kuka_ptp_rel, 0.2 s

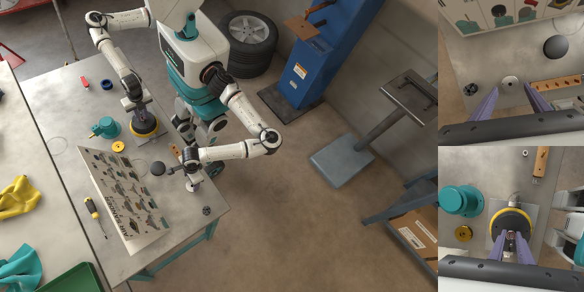R joints 100 7 -104 103 -83 75 4, 353 33 77, 0 0 -100, -100 0 0, 26. L joints 118 96 -122 120 -95 87 23, 320 443 69, 0 0 -100, -4 -100 0, 72. Torso joints 396. Base. Camera 526 801 1203, -32 -34 -88, -83 56 8

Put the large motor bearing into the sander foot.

R: PTP_REL {A1 -0.19, A2 -0.06, A3 -0.17, A4 -0.04, A5 -0.22, A6 -0.16, A7 0.05}
R: GRIP(0.0)
